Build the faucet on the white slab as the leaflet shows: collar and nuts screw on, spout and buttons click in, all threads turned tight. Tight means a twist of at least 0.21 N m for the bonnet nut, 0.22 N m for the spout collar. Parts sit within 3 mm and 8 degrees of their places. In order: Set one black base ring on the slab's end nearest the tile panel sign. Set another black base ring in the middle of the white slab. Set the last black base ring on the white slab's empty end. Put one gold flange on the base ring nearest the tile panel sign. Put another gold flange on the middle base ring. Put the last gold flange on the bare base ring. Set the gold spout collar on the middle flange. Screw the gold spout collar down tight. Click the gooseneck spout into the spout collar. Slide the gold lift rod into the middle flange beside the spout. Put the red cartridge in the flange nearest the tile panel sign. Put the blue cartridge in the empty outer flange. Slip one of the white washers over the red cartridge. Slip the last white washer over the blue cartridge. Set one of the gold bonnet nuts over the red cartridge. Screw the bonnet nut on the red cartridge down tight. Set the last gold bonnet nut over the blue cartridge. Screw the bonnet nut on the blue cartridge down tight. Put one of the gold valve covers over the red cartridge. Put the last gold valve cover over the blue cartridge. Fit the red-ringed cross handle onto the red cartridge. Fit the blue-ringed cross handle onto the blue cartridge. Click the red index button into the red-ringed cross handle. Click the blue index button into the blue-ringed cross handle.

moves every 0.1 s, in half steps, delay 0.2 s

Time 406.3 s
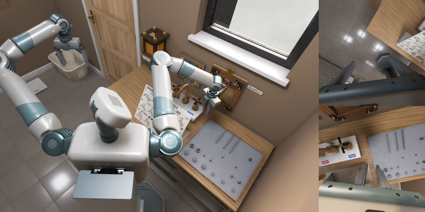C551 R585761445500600500541500409030e507664453 L377696486500600500600500499128e327643418

R570556376498542499500
R570556376498542499500
R570558376498540499500e628546491
R568556375500540500500
R568556375500540500500
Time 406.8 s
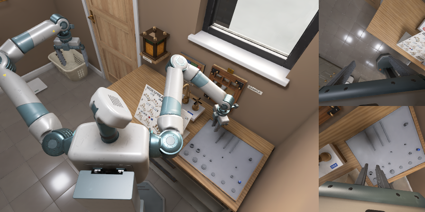C551 R598772421500600500515500401030e529671455 L377696486500600500600500499128e327643418

R568556375500540500500
R568556375498540499500
R568556375498542499500
R567556377499542497500
R567556377501540498500
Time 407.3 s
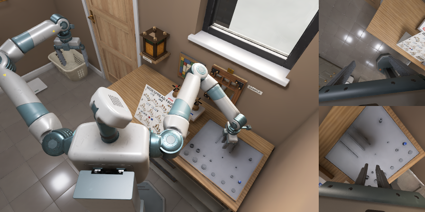C551 R613785394499600500484500401030e562682447 L378696486500600500600500499128e327643418

R566556376501540498500
R567556374500540500500
R566554376498540499500
R567550377498540499500
R559550391499536497500
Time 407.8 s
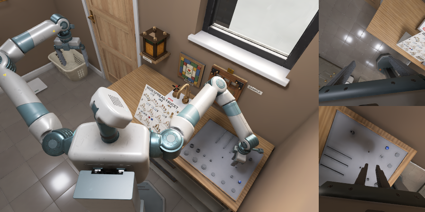C551 R624795373499600501460500408030e582691434 L378696486500600500600500499128e327643418

R546556415499528497500
R527556446501518498500
R514546471
R506530487
hold
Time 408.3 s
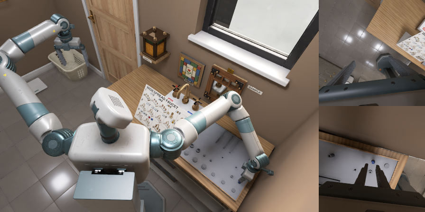C551 R635807353500600500441500419030e599700418 L378696486500600500600500499128e328643418

hold
hold
hold
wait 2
R496498500
hold
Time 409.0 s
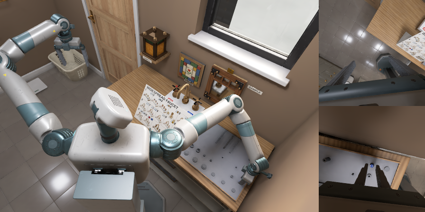C551 R636811351500600500439500420030e601702415 L378696486500600500600500499128e328643418

hold
R496496500
hold
hold
hold
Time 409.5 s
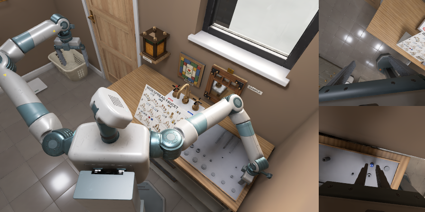C551 R636811352500600500439500420030e601702415 L378696486500600500600500499128e328643418

R499510497
R499522497
R499528497
R499528497
hold
R498510499
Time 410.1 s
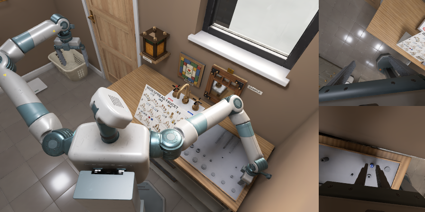C551 R636813352500600500439500420030e601703415 L378696486500600500600500499128e328643418

R498502499
hold
hold
R498498499500500500470
hold
hold
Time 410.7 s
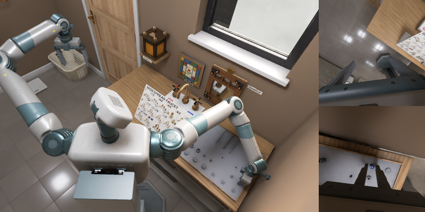C551 R636816352500600500439500420030e601704414 L378696486500600500600500499128e328643418

hold
R498494499
R497472501
R495450508500498500500
R482442536500490500500
R469444565500480500500
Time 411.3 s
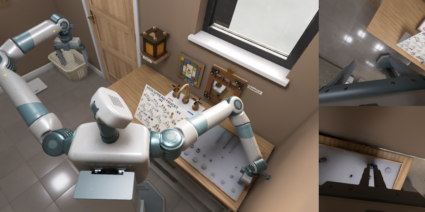C551 R636815352500600500439500420014e601704414 L378696486500600500600500499128e328643418

R456452597500468500500
R448456618500462500500
R443458629500460500500e391464599
R442458631500460500500e381464596
R440458630500460500500
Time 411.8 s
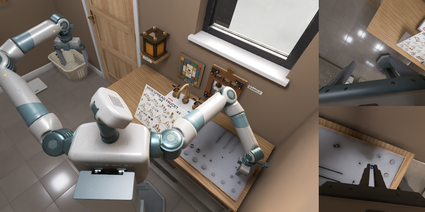C551 R629804368500600500454500411014e587695431 L378696486500600500600500499128e328643418

R440456630500458500500
R442456631502458501500
R442456631502458501500
R442456631502458501500
R442456631500460500500
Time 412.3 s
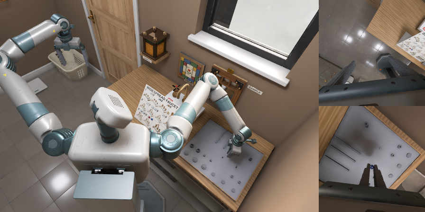C551 R619797391500600500477500403014e568689444 L378696486500600500600500499128e328643418

R444456632500460500500
R444456632500460500500
R442458631500458500500
R441458633502458501500
R441458633502458501500
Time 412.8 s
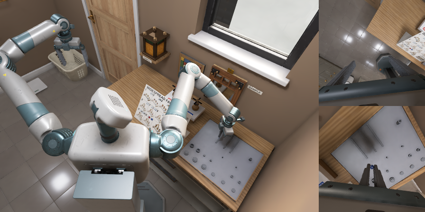C551 R608789418500600500505500400014e543680453 L378696486500600500600500499128e328643418

R444458632502458501500e407470506
R444456632500458500500
R444456632500460500500
R442456631500460500500
R444458632502460501500
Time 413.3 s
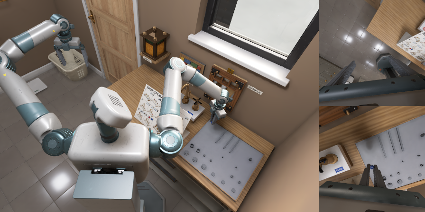C551 R596779447500600500536500407014e519673456 L377696486500600500600500499128e327642418

R444458632502458501500
R444460632502458501500e460492496
R445464630502458501500
R447470623502462501500
R457494598502468501500
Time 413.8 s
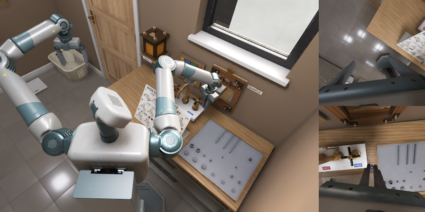C551 R586772471500600500558499419014e509672455 L377696486500600500600500499128e327642418

R470518571502478501500
R483536539
R493538519502494501500
R500526504
hold
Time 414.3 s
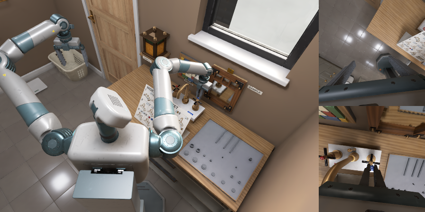C551 R578772490500600499573500432014e506674456 L377696486500600500600500499128e327643418

hold
R499500497
hold
hold
hold
hold
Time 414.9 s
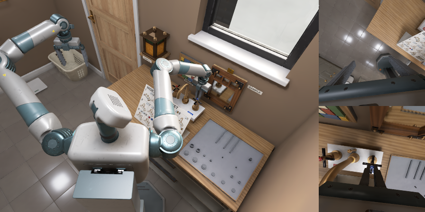C551 R578775491500600500574500433014e507677456 L377696486500600500600500499128e327643418

R504500498
hold
hold
hold
R502498497
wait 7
R501502498
R501504498
R501506498
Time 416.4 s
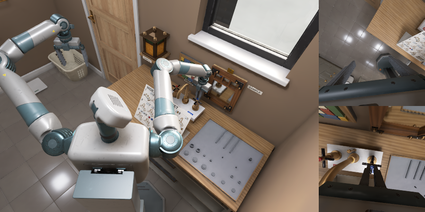C551 R578775491500600500574500433014e507677456 L377696486500600500600500499128e327643418

R501506498
R501508498
R501510498
hold
hold
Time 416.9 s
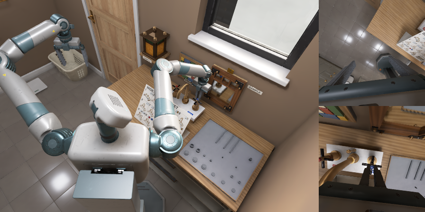C551 R578777491500600500574500433014e507678456 L377696486500600500600500499128e327643418

hold
hold
R501514498
R502522497
R502528497
R501532498
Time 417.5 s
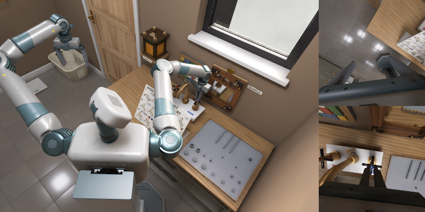C551 R578777491500600500574500433014e507678456 L377696486500600500600500499128e327643418

hold
R501530498
R501518498
R501504498
R501496498
